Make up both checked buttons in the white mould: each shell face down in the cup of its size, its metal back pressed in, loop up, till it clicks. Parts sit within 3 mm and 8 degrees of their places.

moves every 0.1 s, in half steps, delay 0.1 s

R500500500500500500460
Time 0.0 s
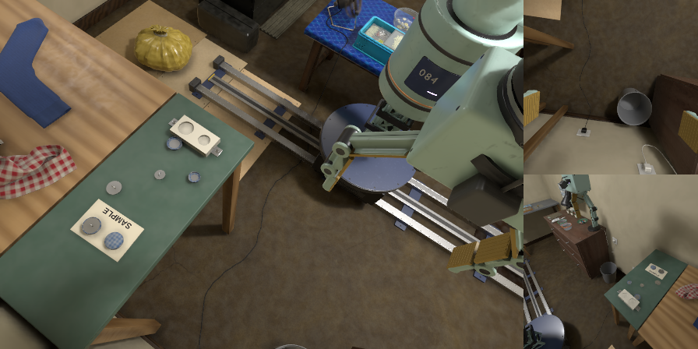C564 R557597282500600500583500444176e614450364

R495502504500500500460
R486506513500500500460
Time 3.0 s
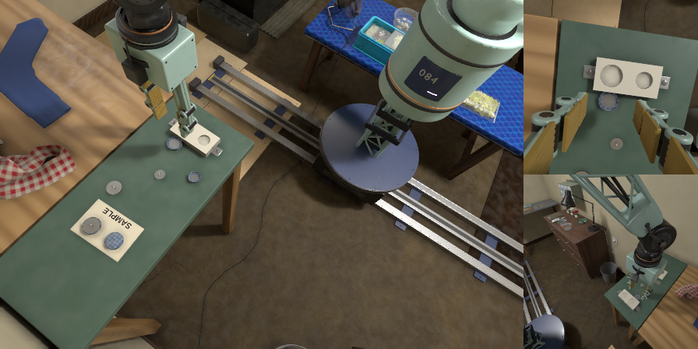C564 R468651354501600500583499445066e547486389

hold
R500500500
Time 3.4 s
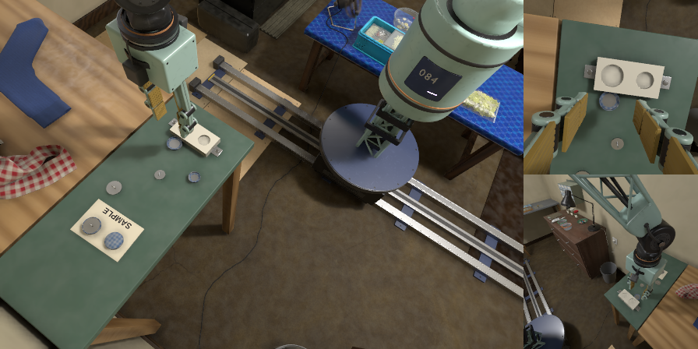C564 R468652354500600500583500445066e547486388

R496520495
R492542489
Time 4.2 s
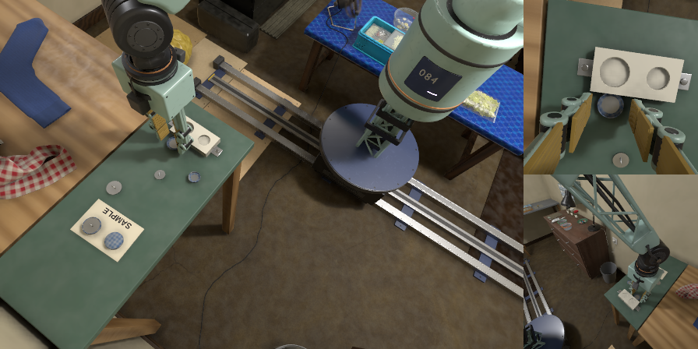C564 R466669352501600500583500445054e540498384

R500504500
hold
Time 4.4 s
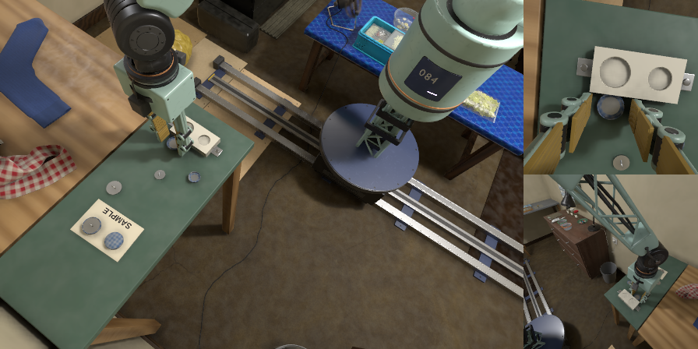C564 R466670352500600500583500445054e539499384

hold
R502500501500500500480
hold
R500500500
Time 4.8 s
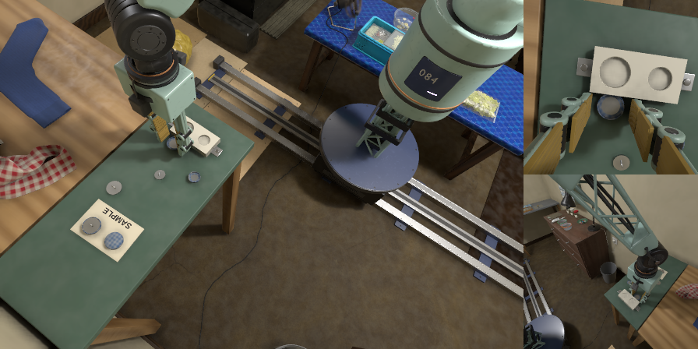C564 R466670352500600500583500445054e539499384

hold
hold
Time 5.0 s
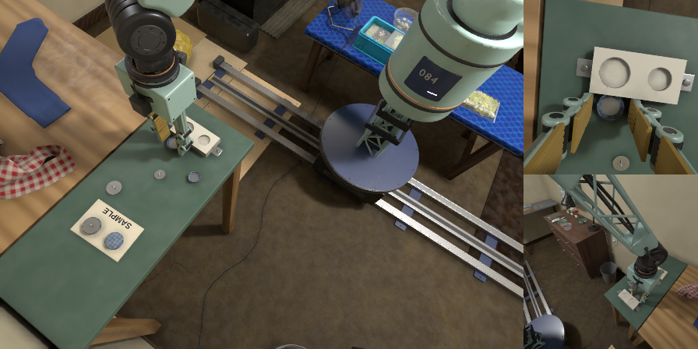C564 R467670352500600500583500445045e540499384

hold
R500498500
R498486499
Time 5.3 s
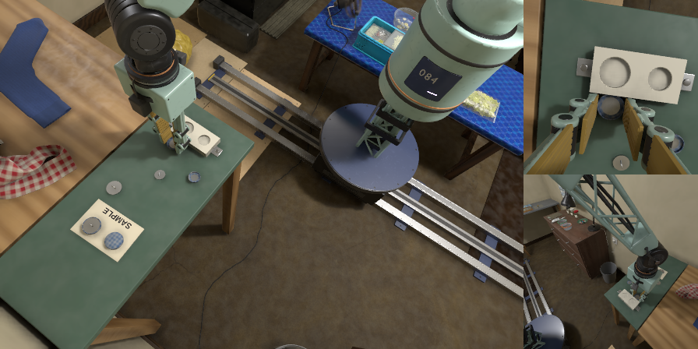C564 R466670352500600500583500445037e539499384

R498468499
R500440500
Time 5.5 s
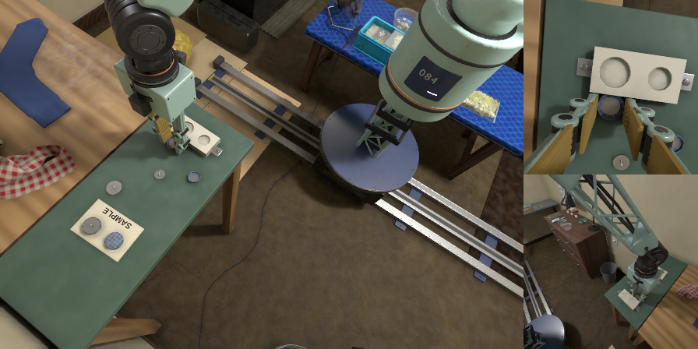C564 R466670352500600500583500445037e540498384

R507426508500498500500
R521442532500488500500
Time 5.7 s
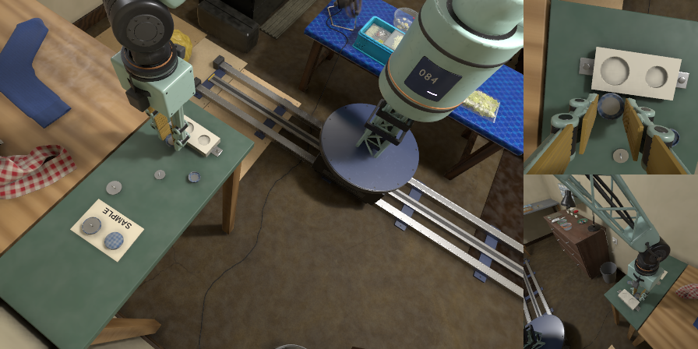C564 R466664352500600500583500445037e542495385

R531478551500476500500
R529508548501468498500
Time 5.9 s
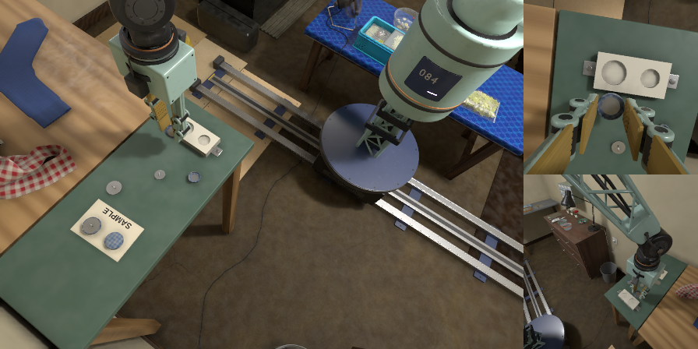C564 R468657354499600500585501447037e545489387

R519520531501464498500
R510522515501470498500
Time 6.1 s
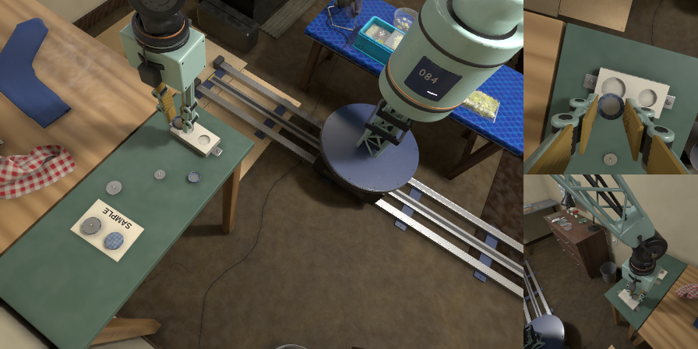C564 R471657360499600500590501457037e546486390

R507516508501478498500
R503506504501488498500
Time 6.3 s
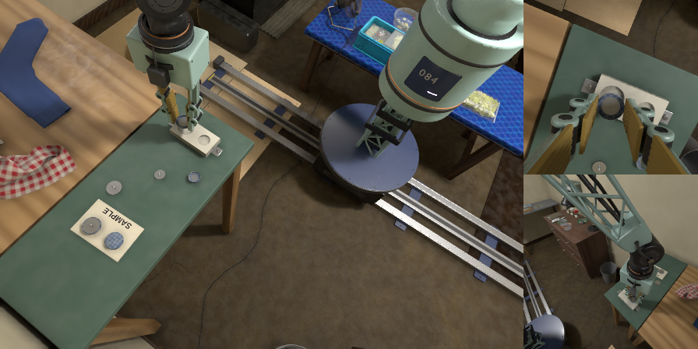C564 R473660361499600499595500468037e546487391

hold
hold
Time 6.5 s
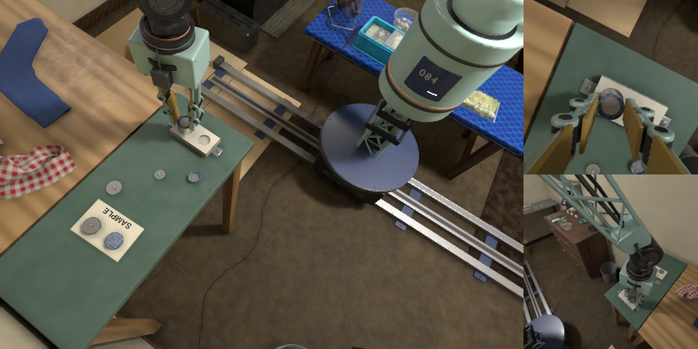C564 R473661362500600500596500473037e545487391

hold
R499512497
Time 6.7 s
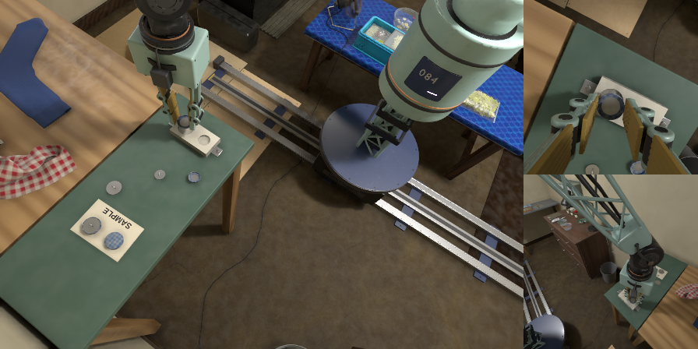C564 R473661362500600500596500473037e545487391

R499522497
R498528499
